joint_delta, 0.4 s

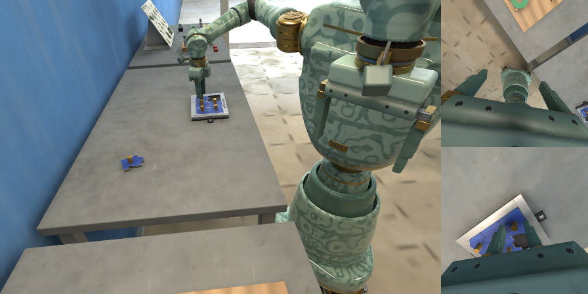R joints 90 125 -96 117 -116 86 28, 205 -581 44, 0 1 -100, -88 -48 -1, 38. L joints 128 30 -95 92 155 -120 104, 501 131 277, 0 0 -100, 0 -100 0, 110. Torso joints 252. Base. Camera 864 218 516, -55 -59 -59, -71 71 -4

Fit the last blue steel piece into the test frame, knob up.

R484451567504498555515500 L497500500499497501499500 T501 B500500500
